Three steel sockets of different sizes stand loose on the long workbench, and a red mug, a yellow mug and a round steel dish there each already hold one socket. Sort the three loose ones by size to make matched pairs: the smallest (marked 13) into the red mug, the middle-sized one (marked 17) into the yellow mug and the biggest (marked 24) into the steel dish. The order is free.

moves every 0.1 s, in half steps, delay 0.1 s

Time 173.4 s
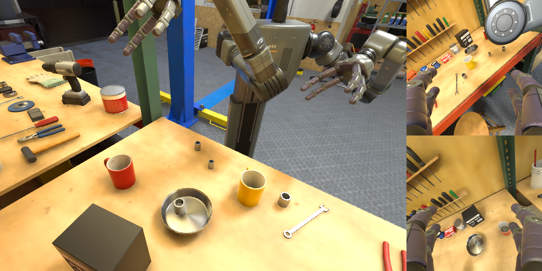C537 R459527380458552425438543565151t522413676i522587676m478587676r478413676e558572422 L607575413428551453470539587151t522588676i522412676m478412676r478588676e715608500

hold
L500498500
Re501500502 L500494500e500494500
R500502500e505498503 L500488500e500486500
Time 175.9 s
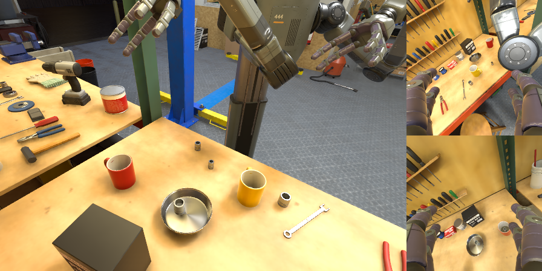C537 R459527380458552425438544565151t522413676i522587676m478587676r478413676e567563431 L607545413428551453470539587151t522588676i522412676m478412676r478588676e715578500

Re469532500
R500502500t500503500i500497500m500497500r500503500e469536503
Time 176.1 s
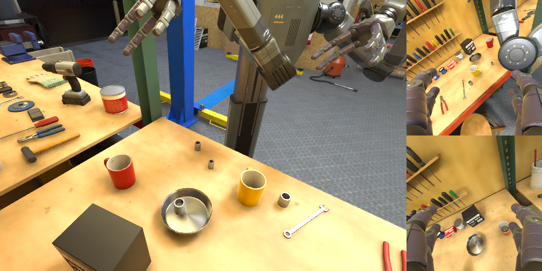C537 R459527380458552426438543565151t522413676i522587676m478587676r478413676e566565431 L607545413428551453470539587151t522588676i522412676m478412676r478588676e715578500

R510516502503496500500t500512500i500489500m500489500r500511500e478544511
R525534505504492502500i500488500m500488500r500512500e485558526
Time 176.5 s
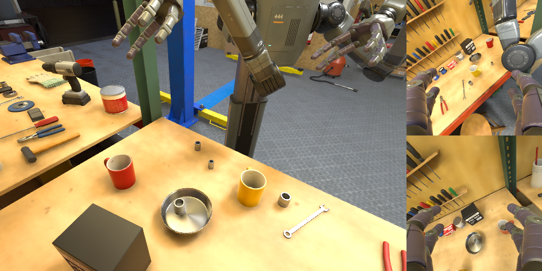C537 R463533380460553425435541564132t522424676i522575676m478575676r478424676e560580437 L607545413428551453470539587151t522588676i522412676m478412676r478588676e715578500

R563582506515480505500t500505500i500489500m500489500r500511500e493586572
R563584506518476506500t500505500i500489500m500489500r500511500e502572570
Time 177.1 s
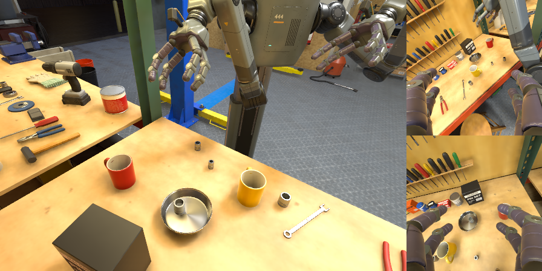C537 R482558382472564428419525554102t522436676i522557676m478557676r478443676e555602459 L607545413428551453470539587151t522588676i522412676m478412676r478588676e715578500

R559596505524470506500t500509500i500489500m500489500r500511500e450554593
R556602504524470506500t500509500i500488500m500488500r500512500e459542590
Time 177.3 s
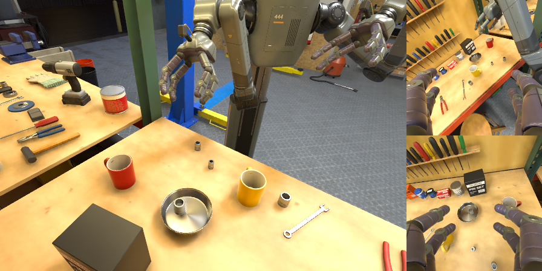C537 R491570383478570432412516545087t522443676i522549676m478549676r478451676e547613475 L607545413428551453470539587151t522588676i522412676m478412676r478588676e715578500

R552606503522470507500t500509500i500488500m500488500r500512500e473530586
R549608502521470506500t500511500i500488500m500488500r500512500e490520577
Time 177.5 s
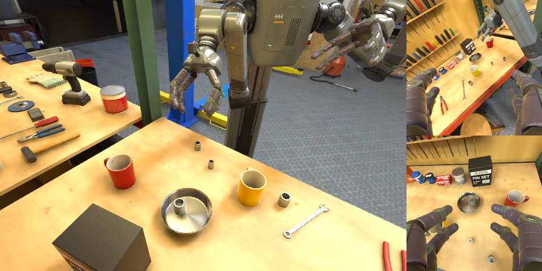C537 R497582384483575436407510537074t522449676i522542676m478542676r478458676e544616484 L607545413428551453470539587151t522588676i522412676m478412676r478588676e715578500

R545608501520474504500t500512500i500488500m500488500r500512500e500514571
R538610502518478506500t500512500i500494500m500494500r500506500e502510567
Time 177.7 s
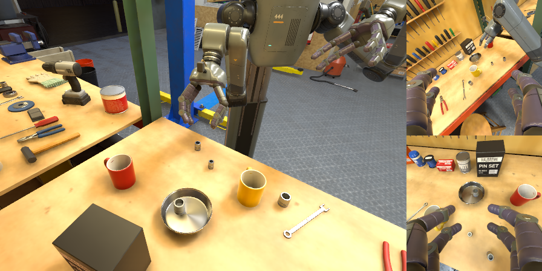C537 R501591384486579440405506529063t522454676i522536676m478536676r478464676e544617489 L607545413428551453470539587151t522588676i522412676m478412676r478588676e715578500

R530602501514482504500t500513500i500496500m500496500r500504500e488508566
R523586502507488502500t500503499i500494499m500494499r500506499e466508565
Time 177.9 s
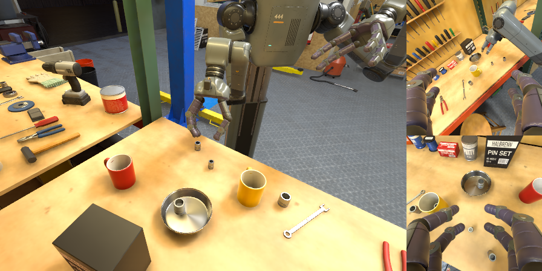C537 R506603384489582444402502521049t522462676i522530676m478530676r478470676e544618496 L607545413428551453470539587151t522588676i522412676m478412676r478588676e715579500

R515570503503494500500t500510497i500483495m500483495r500518495e471504556
R510552502t500503499i500497499m500497499r500503499e491500539
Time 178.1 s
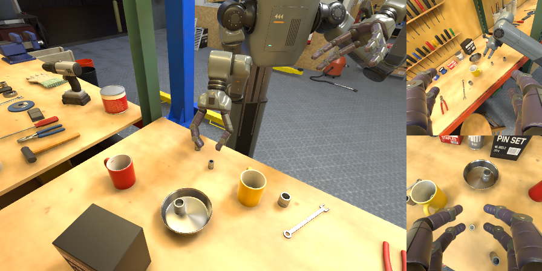C537 R508613384491584447401500517041t522468676i522528676m478528676r478472676e541619503 L607545413428551453470539587151t522588676i522412676m478412676r478588676e715578500

R507532502500500500500t500511498i500490497m500490497r500510497
R504514502t500500501i500509502m500509502r500491502
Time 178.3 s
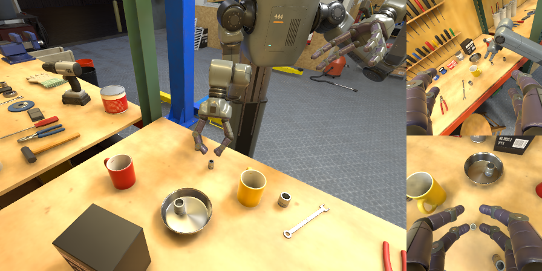C537 R509619385491584447401500516028t522472674i522519674m478519674r478481674e539619508 L607545413428551453470539587151t522588676i522412676m478412676r478588676e715578500

Ri500508502m500508502
hold
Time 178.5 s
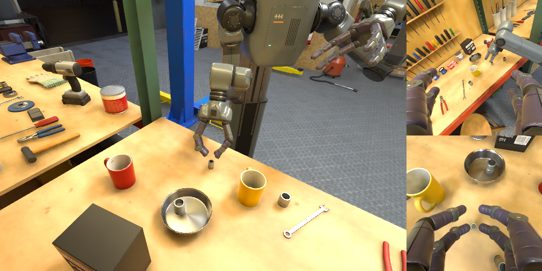C537 R510621385491584447401500516028t522475675i522522674m478522674r478478674e540619509 L607545413428551453470539587151t522588676i522412676m478412676r478588676e715578500

Rr500496501
hold
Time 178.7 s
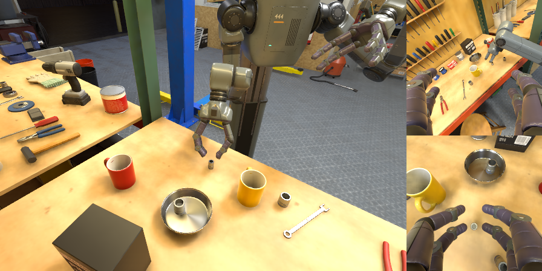C537 R510621385491584447401500516035t522473675i522527676m478527676r478473675e540619509 L607545413428551453470539587151t522588676i522412676m478412676r478588676e715578500

R500500500
R502514499
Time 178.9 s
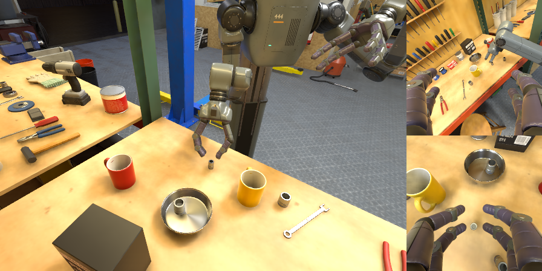C537 R510621385491584447401500516036t522472675i522528676m478528676r478472676e540619509 L607545413428551453470539587151t522588676i522412676m478412676r478588676e715578500

R503530500
R501540502
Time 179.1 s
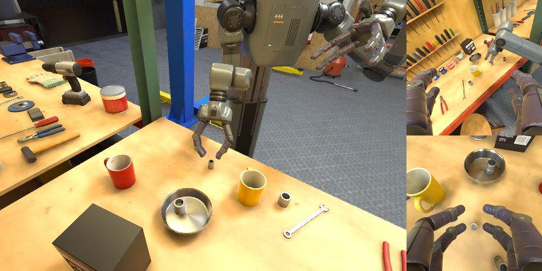C537 R510623385491584447401500516036t522472675i522528676m478528676r478472676e540619511 L607545413428551453470539587151t522588676i522412676m478412676r478588676e715578500

R501542502
R500538503
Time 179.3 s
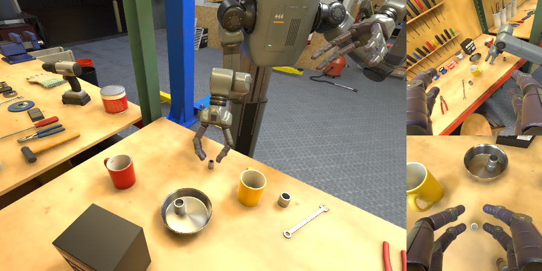C537 R510627385491584447401500516036t522472675i522528676m478528676r478472676e540619512 L607545413428551453470539587151t522588676i522412676m478412676r478588676e715578500

R501530502
R500516500
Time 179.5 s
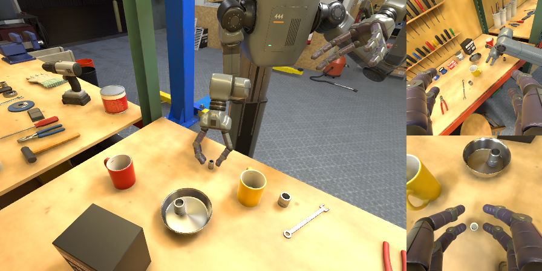C537 R510631385491584447401500516036t522472675i522528676m478528676r478472676e541618515 L607545413428551453470539587151t522588676i522412676m478412676r478588676e715578500

hold
hold
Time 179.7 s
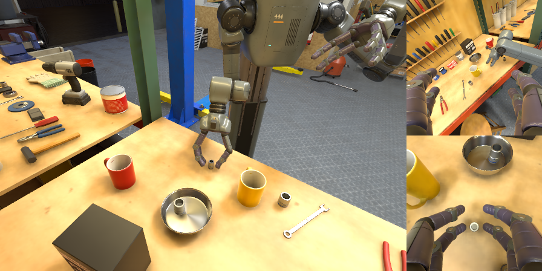C537 R510633385491584447401500516036t522472675i522528676m478528676r478472676e541618515 L607545413428551453470539587151t522588676i522412676m478412676r478588676e715578500

hold
Rm500494501r500506501
hold
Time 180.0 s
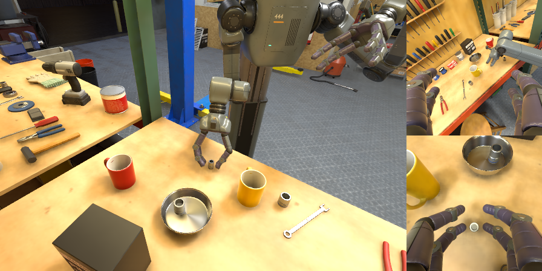C537 R510633385491584447401500516036t522472675i522528676m478528676r478472676e541618516 L607545413428551453470539587151t522588676i522412676m478412676r478588676e715578500

Rm500494501r500506501
Rm500492500r500508500
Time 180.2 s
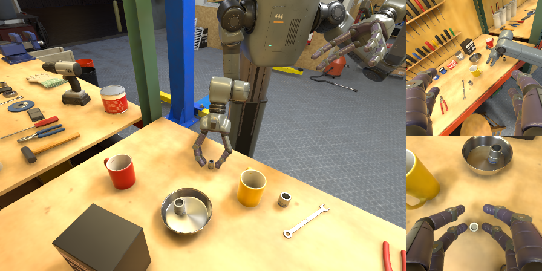C537 R510633385491584447401500516036t522472675i522528676m478524677r478476677e541618516 L607545413428551453470539587151t522588676i522412676m478412676r478588676e715578500

Rm500492500r500508500
Rm500491499r500509499
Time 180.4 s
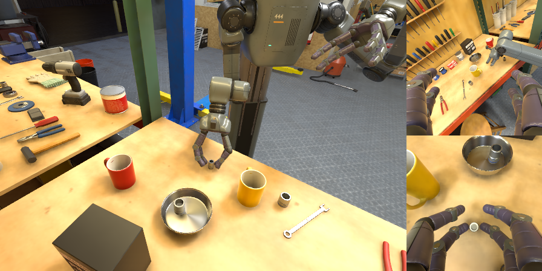C537 R510633385491584447401500516036t522472675i522528676m478519677r478481677e541618516 L607545413428551453470539587151t522588676i522412676m478412676r478588676e715578500

Rm500491499r500510499
Rm500490498r500511498
